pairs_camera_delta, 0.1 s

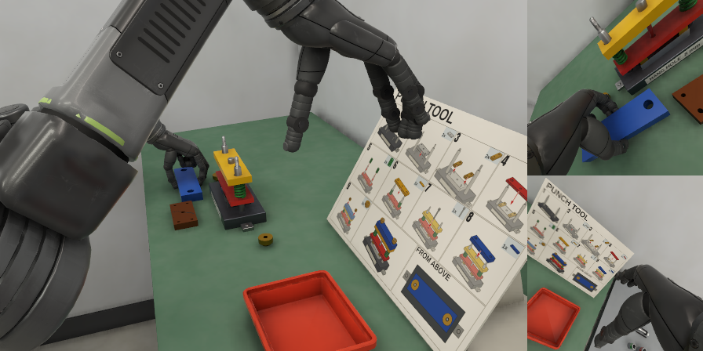R 85 -45 472, 7 91 40, 96 -17 22, 96, tips 15 -12 123, 21 106 124, 4 106 125, -13 107 122, -28 104 102. L -192 15 1165, 7 91 40, -96 17 -22, 44, tips 15 -17 125, 24 -76 125, 6 -76 125, -10 -40 64, -21 -40 58. Base. Camera 483, -7 -91 -40

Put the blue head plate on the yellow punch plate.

R: position x=+0 y=+0 z=+0 | L: position x=-1 y=-17 z=-8 rotation rx=+0.0 ry=+0.1 rz=+0.0 grip=-16 thumb thumb_x=+5 thumb_y=-48 thumb_z=-20 index index_x=-3 index_y=+27 index_z=-7 middle middle_x=-1 middle_y=+27 middle_z=-10 ring ring_x=+0 ring_y=+0 ring_z=-3 little little_x=+1 little_y=-1 little_z=-2 | base forward=+0 left=+0 turn_left=+0.0
